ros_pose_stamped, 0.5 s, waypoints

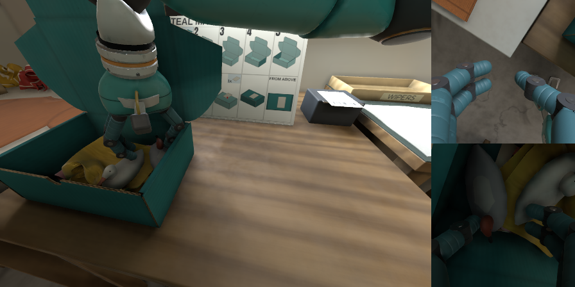R 440 60 55, 20 14 -97, -24 97 9, 50, tips 0 -34 145, 12 33 146, -12 33 147. L 333 381 135, 16 8 -98, 10 -99 -6, 26, tips 0 22 146, 12 -21 147, -12 -21 147. Base. Head -12 38. Camera 189 -18 239, 77 -16 -61, -21 -98 0
right_pose: {position: {x: 0.4403, y: 0.0598, z: 0.0551}, orientation: {x: -0.114, y: 0.986, z: 0.056, w: 0.106}}
right_gripper: {position: 0.0503}
right_thumb: {thumb_x: 0.0000, thumb_y: -0.0343, thumb_z: 0.1453}
right_index: {index_x: 0.0115, index_y: 0.0332, index_z: 0.1463}
right_middle: {middle_x: -0.0115, middle_y: 0.0330, middle_z: 0.1465}
left_pose: {position: {x: 0.3334, y: 0.3811, z: 0.1347}, orientation: {x: -0.995, y: -0.049, z: -0.084, w: 0.035}}
left_gripper: {position: 0.0260}
left_thumb: {thumb_x: 0.0000, thumb_y: 0.0221, thumb_z: 0.1456}
left_index: {index_x: 0.0115, index_y: -0.0210, index_z: 0.1467}
left_middle: {middle_x: -0.0115, middle_y: -0.0210, middle_z: 0.1470}
base: {forward: 0.0000, left: 0.0000, turn_left: 0.000}
head: {pan: -0.210, tilt: 0.662}

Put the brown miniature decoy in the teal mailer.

right_pose: {position: {x: 0.4284, y: 0.0521, z: 0.1151}, orientation: {x: -0.115, y: 0.986, z: 0.056, w: 0.104}}
right_gripper: {position: 0.0511}
right_thumb: {thumb_x: 0.0000, thumb_y: -0.0354, thumb_z: 0.1460}
right_index: {index_x: 0.0115, index_y: 0.0336, index_z: 0.1468}
right_middle: {middle_x: -0.0115, middle_y: 0.0331, middle_z: 0.1464}
left_pose: {position: {x: 0.3536, y: 0.4280, z: 0.1347}, orientation: {x: -0.994, y: -0.091, z: -0.059, w: 0.027}}
left_gripper: {position: 0.0575}
left_thumb: {thumb_x: 0.0000, thumb_y: 0.0369, thumb_z: 0.1456}
left_index: {index_x: 0.0115, index_y: -0.0368, index_z: 0.1468}
left_middle: {middle_x: -0.0115, middle_y: -0.0358, middle_z: 0.1470}
base: {forward: -0.0001, left: -0.0002, turn_left: 0.000}
head: {pan: -0.217, tilt: 0.649}
